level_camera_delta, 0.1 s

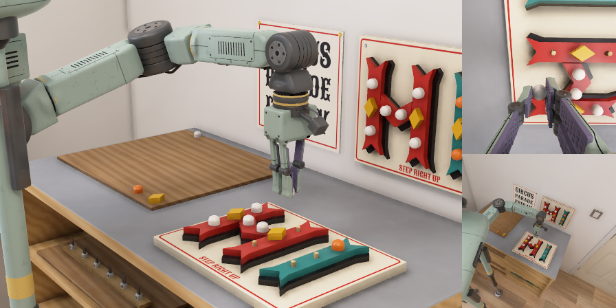R 102 447 1243, 0 100 0, -79 0 -61, 19. Base. Camera 556, 0 30 95, 100 1 0

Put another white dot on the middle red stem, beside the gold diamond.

R510505453499500500491 B500500500
